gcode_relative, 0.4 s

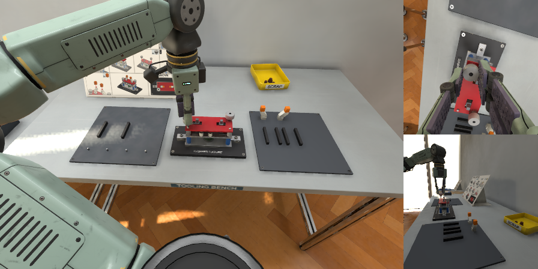R 618 44 985, 0 -1 -100, 98 22 0, 24. Base. Camera 236 1 1319, 68 1 -73, 1 -100 0

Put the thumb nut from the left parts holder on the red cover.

G91 G1 X-0.1 Y0.0 Z-7.0 A0.0 B0.0 C0.0 S14.4
